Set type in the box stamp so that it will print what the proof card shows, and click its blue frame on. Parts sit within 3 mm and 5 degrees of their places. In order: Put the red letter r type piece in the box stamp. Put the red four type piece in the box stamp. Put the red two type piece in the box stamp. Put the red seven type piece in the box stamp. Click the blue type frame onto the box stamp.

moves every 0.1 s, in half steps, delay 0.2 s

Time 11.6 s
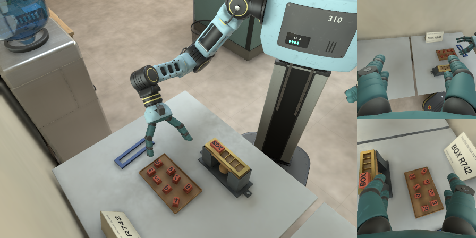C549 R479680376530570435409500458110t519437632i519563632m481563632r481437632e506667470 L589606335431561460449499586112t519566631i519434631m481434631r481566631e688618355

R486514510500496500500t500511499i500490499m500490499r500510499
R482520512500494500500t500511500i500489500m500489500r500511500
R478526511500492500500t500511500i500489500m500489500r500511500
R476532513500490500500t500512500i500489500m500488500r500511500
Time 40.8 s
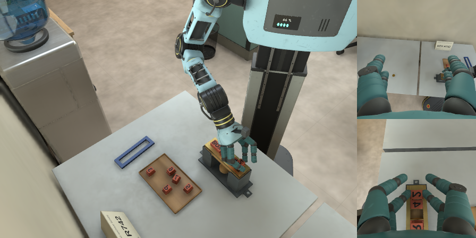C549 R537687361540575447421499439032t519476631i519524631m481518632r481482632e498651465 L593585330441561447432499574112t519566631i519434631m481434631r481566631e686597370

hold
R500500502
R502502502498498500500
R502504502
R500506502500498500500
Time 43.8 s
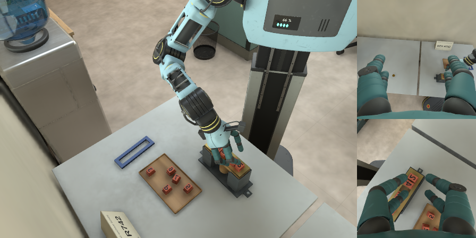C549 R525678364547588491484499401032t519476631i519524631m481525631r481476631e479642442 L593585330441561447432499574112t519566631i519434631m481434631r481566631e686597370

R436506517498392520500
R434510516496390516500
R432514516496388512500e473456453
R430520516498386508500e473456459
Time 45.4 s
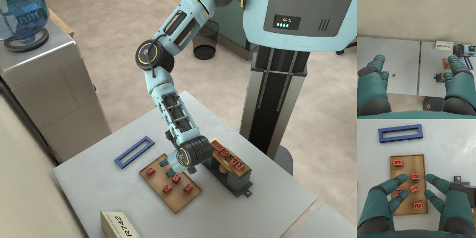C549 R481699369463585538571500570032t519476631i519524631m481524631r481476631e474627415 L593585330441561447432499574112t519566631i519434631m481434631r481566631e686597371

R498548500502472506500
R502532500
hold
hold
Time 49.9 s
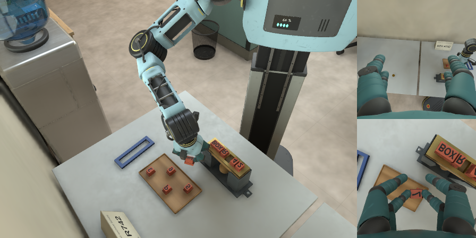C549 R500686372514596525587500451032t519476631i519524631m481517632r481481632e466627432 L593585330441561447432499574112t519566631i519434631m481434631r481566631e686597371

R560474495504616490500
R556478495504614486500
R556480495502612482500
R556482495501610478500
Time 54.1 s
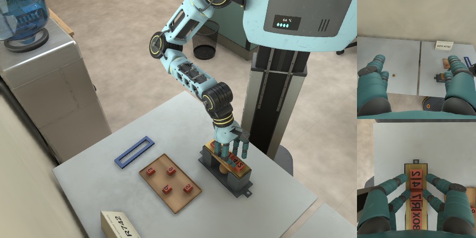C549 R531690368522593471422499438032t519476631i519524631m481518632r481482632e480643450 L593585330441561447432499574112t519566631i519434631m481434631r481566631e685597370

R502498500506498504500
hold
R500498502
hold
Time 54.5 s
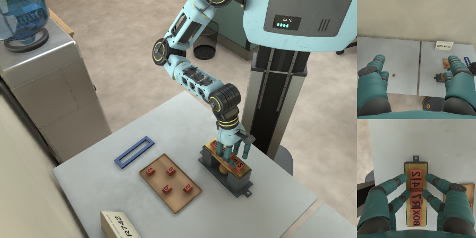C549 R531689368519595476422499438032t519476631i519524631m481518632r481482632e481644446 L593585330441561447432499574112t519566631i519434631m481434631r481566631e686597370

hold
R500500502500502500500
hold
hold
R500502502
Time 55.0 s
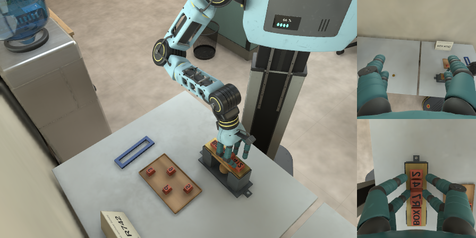C549 R531689368519595476422500438032t519476631i519524631m481518632r481482632e481644446 L593585330441561447432499574112t519566631i519434631m481434631r481566631e686597370

R500506502
R500508502
R500510502
R500508502
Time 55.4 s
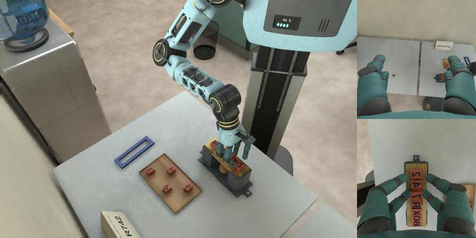C549 R531690368519595476422500438032t519476631i519524631m481518632r481482632e481644447 L593585330441561447432499574112t519566631i519434631m481434631r481566631e686597370

R500508502
R500508502
hold
hold
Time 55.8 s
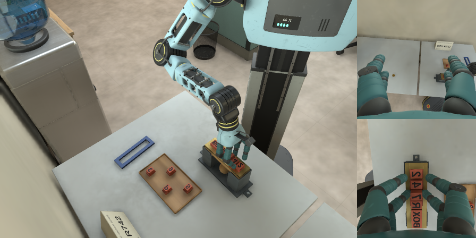C549 R531691368518595476422500438032t519476631i519524631m481518632r481482632e481644447 L593585330441561447432499574112t519566631i519434631m481434631r481566631e686597370

R502500500502500502500m500494498r500506498
R502498500504500504500
R502498498508500508500
R502498498510500510500
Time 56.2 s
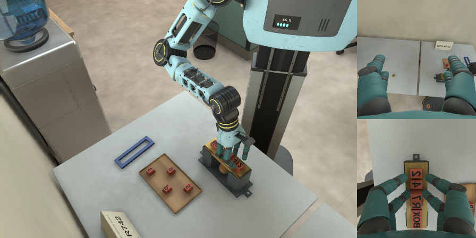C549 R531691368518596477422499438032t519476631i519524631m481518632r481482632e482645446 L593585330441561447432499574112t519566631i519434631m481434631r481566631e685597370

R502500500512500510500
R502500500512500510500
R502498500510500506500
R500498500
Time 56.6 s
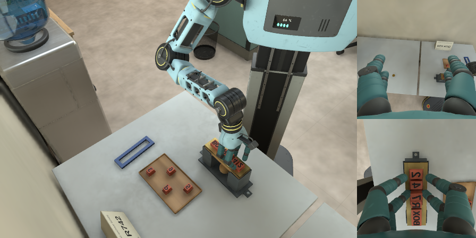C549 R531692368512598483422499438032t519476631i519524631m481518632r481482632e484646442 L593585330441561447432499574112t519566631i519434631m481434631r481566631e686597370

hold
hold
hold
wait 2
R500500504
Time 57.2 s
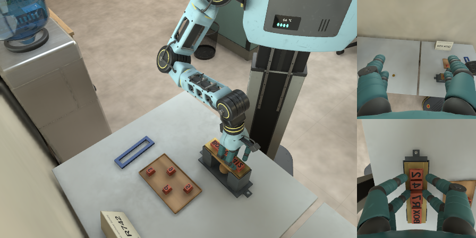C549 R531692368511598486422499438032t519476631i519524631m481518632r481482632e485646440 L593585330441561447432499574112t519566631i519434631m481434631r481566631e686597370

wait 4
R498500500
R498502500
R498504502
R500506502
R500508502
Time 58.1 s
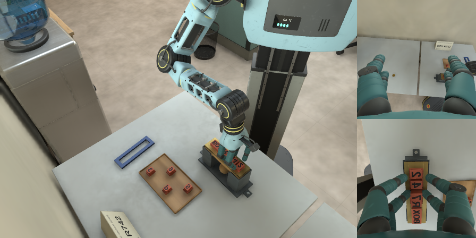C549 R531692368511598486422499438032t519476631i519524631m481518632r481482632e485646440 L593585330441561447432499574112t519566631i519434631m481434631r481566631e686597370

R500508502
R500506502
Rr500505499
Rm500495499r500504499
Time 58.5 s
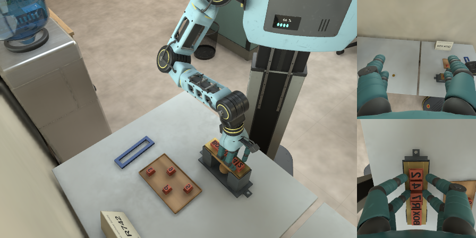C549 R531693368510598486422499438032t519476631i519524631m481518632r481482632e485646440 L593585330441561447432499574112t519566631i519434631m481434631r481566631e686597370

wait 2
R498502502m500498499r500502499
R500500502m500501500r500501500
R500498502t500498500i500502500m500502500r500498500
Rt500495500i500505500m500504500r500496500
Rt500497500i500503500m500504500r500495500
R498496502i500501500m500507500r500493500
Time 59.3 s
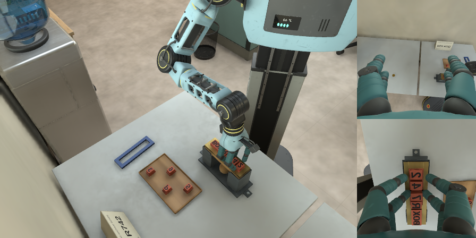C549 R531693368510598486422499438036t519474631i519526631m481520632r481480632e485647440 L593585330441561447432499574112t519566631i519434631m481434631r481566631e686597370

R498488502m500506500
R500480502m500504499
R500468502
R500462502e492492488
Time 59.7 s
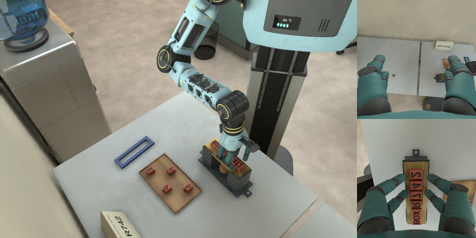C549 R531692368511598486422499438039t519472631i519527631m481526632r481474632e485646440 L593585330441561447432499574112t519566631i519434631m481434631r481566631e686597370

R500470502
hold
R500496502
hold
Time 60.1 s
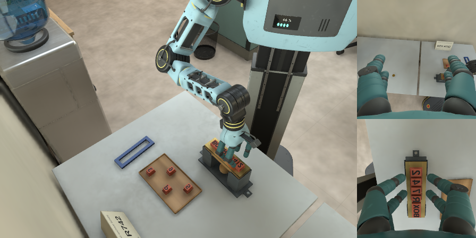C549 R531686368510598486422499438039t519472631i519527631m481527631r481473632e483645439 L593585330441561447432499574112t519566631i519434631m481434631r481566631e686597371

hold
R492484504500502500500t500490500i500511500m500511500r500489499
R478468509500508502500
R444462521502520502500t500492500
R407470534504532502500i500504500r500496500
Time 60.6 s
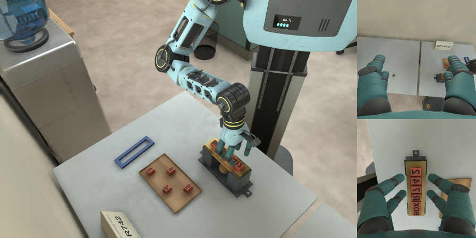C549 R530684368510598486421499439053t519465631i519534631m481534631r481466631e483645439 L593585330441561447432499574112t519566631i519434631m481434631r481566631e686597371

R375484545506546502500
R359496551506556502500
R353508553508564504500
R351516555508570504500
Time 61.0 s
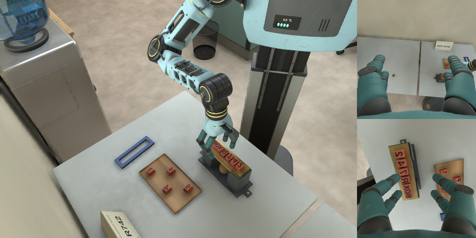C549 R512680374506599486409500459059t519462631i519538631m481538631r481462631e475639450 L593585330441561447432499574112t519566631i519434631m481434631r481566631e686597371

R353522553510574502500
R353528555510576502500
R353534555510576500500
R355540555510576500500
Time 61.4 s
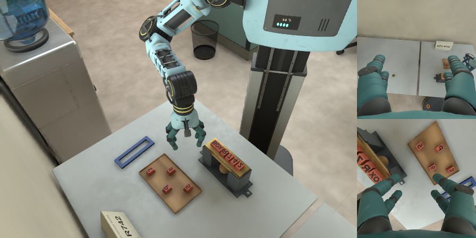C549 R487684383501599490400501499059t519462631i519538631m481538631r481462631e470631463 L593585330441561447433499574112t519566631i519434631m481434631r481566631e686597371

R357546557510574500500
R359554557508572500500e509500522
R365566557508568500500
R375576553506562498500
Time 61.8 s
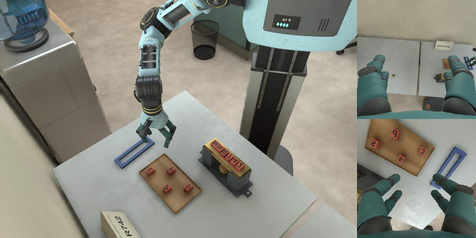C549 R462691392499600495409501541059t519462631i519538631m481538631r481462631e471629470 L593585330441561447432499574112t519566631i519434631m481434631r481566631e686597371

R397586544506552498500
R425590534504540500500
R457580523504526502500
R482564512
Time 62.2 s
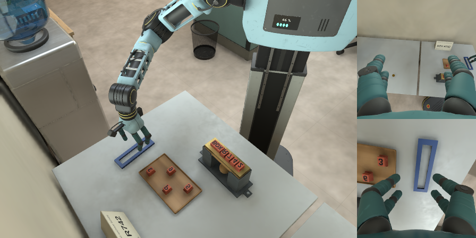C549 R444705399501600499427501568059t519462631i519538631m481538631r481462631e473632468 L593585330441561447432499574112t519566631i519434631m481434631r481566631e686597370

R496538506
hold
hold
hold
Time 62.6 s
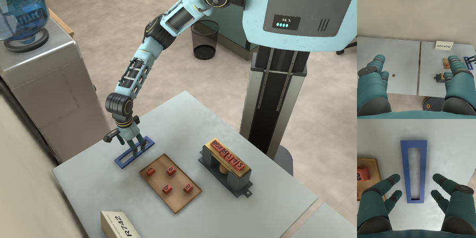C549 R441713400500600500431500572059t519462631i519538631m481538631r481462631e475635466 L593585330441561447432499574112t519566631i519434631m481434631r481566631e686597370

hold
R502512498
R504522494
R504530494
R504532496
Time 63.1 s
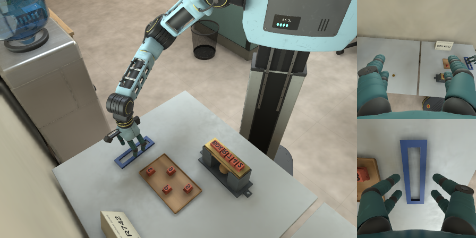C549 R441714400500600500431500572059t519462631i519538631m481538631r481462631e475636465 L593585330441561447432499574112t519566631i519434631m481434631r481566631e686597370

R502528500498500500500
R502524502
hold
hold
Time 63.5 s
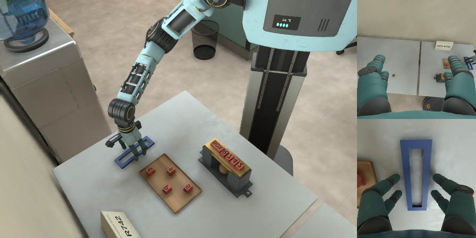C549 R442719399500600500431500572059t519462631i519538631m481538631r481462631e476638463 L593585330441561447432499574112t519566631i519434631m481434631r481566631e686597370

R500502502500500500500
hold
hold
hold
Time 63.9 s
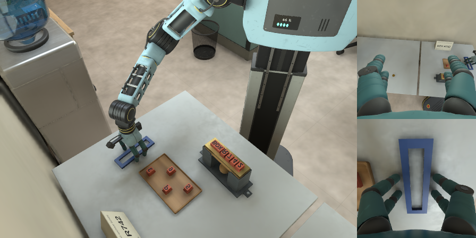C549 R442720399500600500431500572059t519462631i519538631m481538631r481462631e476638462 L593585330441561447432499574112t519566631i519434631m481434631r481566631e686597370

Rt500505500i500495500m500495500r500505500
hold
Rt500505500i500495500
Rt500505500i500495500m500495500r500505500
Rt500505500i500495500m500495500r500505500
Rm500495500r500505500
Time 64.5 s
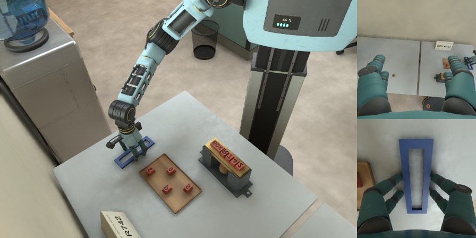C549 R442720399500600499431500572050t519467631i519533631m481534631r481466631e476638462 L593585330441561447432499574112t519566631i519434631m481434631r481566631e686597370

Rt500505499i500492499m500493499r500507499
Rt500516496i500476494m500477495r500522494
Rt500524492i500464486m500465487r500535487
Rt500521493i500466488m500468489r500531489
Rt500517495i500471491m500473492r500526492
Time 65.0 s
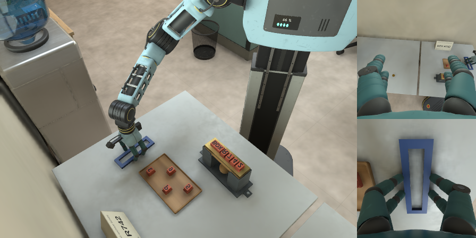C549 R441720399500600500431500572044t519470631i519531631m481531631r481470631e476638462 L593585330441561447432499574112t519566631i519434631m481434631r481566631e686597370

Rt500515497i500475493m500476494r500522494
Rt500513497i500477494m500479494r500519495
Rt500512497i500479494m500480495r500518495
Rt500512498i500480495m500481496r500517496
Rt500511498m500482496r500516496
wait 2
R502490500
R504470500
R512438498
R532404493e483470534
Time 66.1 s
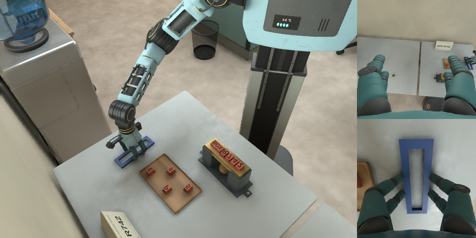C549 R442720399500600500431500572044t519470631i519531631m481531631r481470631e476638463 L593585330441561447432499574112t519566631i519434631m481434631r481566631e686597370

R558388485e485470534
R583388476e489478526
R601402470500492498500e494488512
R611416465502478498500
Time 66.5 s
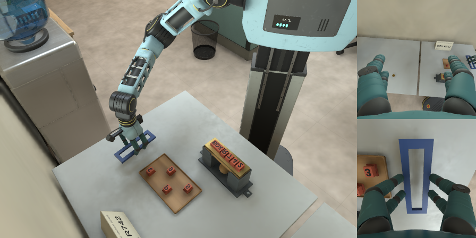C549 R447704398499600499431500572044t519470631i519531631m481531631r481470631e474633469 L593585330441561447432499574112t519566631i519434631m481434631r481566631e686597370

R621428461502458498500
R629436457502436498500
R637444457500418498500
R643450455500406498500
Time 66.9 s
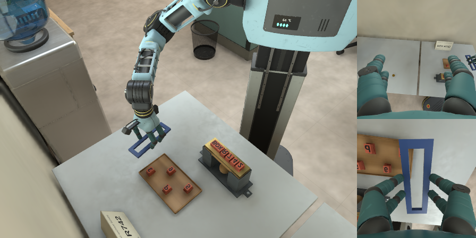C549 R466690391499600500421499561044t519470631i519531631m481531631r481470631e472632467 L593585330441561447432499574112t519566631i519434631m481434631r481566631e685597370

R647456457500400498500
R649462459500396498500
R649468459500396498500
R651476461500398498500
